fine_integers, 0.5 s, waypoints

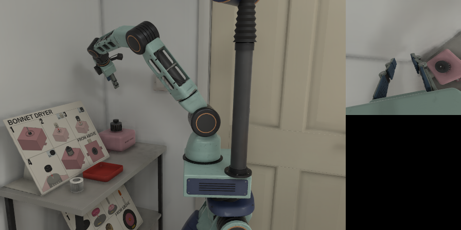R 480 -481 340, -2 -79 -61, -66 47 -59, 52. Base. Camera 87 1095 527, 5 -97 -22, -100 -5 0
47987,-48141,33962,8953,-23964,11688,5164,0,0,0

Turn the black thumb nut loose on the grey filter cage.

46887,-46194,24462,-168,-29727,4780,5165,-30,39,-4
